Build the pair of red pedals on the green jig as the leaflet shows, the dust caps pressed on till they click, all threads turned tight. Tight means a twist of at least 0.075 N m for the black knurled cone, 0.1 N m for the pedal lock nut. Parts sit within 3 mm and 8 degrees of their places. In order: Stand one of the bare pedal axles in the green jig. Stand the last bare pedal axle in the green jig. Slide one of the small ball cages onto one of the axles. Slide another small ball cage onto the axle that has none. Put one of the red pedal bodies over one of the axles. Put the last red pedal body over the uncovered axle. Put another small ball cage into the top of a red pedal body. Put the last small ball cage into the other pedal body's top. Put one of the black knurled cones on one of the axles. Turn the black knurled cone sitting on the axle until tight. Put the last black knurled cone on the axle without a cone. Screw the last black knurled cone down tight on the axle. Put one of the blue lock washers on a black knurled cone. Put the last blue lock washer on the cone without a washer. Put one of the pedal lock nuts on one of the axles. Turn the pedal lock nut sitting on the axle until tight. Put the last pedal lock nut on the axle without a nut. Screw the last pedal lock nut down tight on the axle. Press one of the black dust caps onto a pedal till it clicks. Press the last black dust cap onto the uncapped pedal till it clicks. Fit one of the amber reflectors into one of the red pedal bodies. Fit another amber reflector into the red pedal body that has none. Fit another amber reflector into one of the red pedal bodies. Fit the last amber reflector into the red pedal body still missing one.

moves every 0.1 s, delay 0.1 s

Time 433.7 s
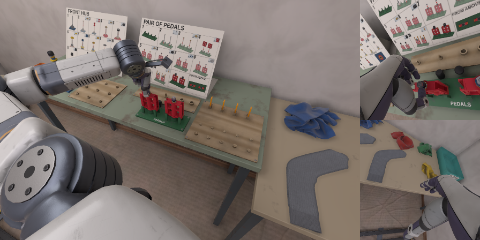C546 R642569208500600500574500567096t515488623i521606624m504606625r487607622l472604602e589543120 L467605388500600500504500400011t517471607i518435608m507457574r490459565l479461559e396561321 E547546

L500499499500474500500
L500499500500480500500r500500501
hold
L499500500
Lt500495500i500505500
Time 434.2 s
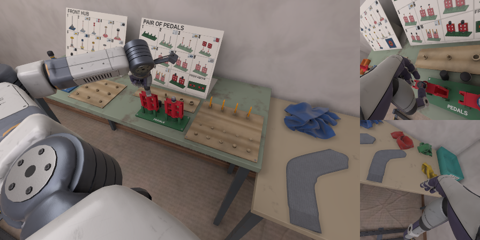C546 R642569208500600500574500567096t515488623i521606624m504606625r487607622l472604602e589543120 L467605388500600500529500404010t517471607i518435608m507457574r490459566l479461559e399558326 E547546

hold
Li500505500
Lt500498500i500505500
Li501505500
Lt500503500i500501500
